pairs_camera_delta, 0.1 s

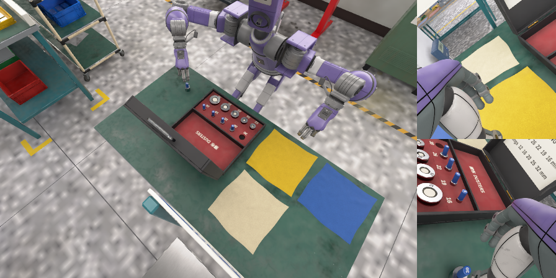R -119 -340 1063, 1 45 89, 7 89 -45, 43, tips 15 18 124, 23 76 125, 6 76 126, -10 40 66. L 403 -36 828, 0 45 89, 66 -67 34, 40, tips 15 -19 124, 24 -74 125, 7 -74 125, -10 -40 66. Base. Camera 919, -1 -45 -89

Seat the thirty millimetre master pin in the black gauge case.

R: position x=-4 y=-3 z=+1 rotation rx=+0.2 ry=+0.0 rz=+0.1 grip=+1 thumb thumb_x=+0 thumb_y=+0 thumb_z=+0 index index_x=+0 index_y=+0 index_z=+0 middle middle_x=+0 middle_y=+0 middle_z=+0 ring ring_x=+0 ring_y=+0 ring_z=+0 | L: position x=+0 y=+0 z=+0 thumb thumb_x=+0 thumb_y=+0 thumb_z=+0 middle middle_x=+0 middle_y=+0 middle_z=+0 ring ring_x=+0 ring_y=+0 ring_z=+0 | base forward=+0 left=+0 turn_left=+0.0
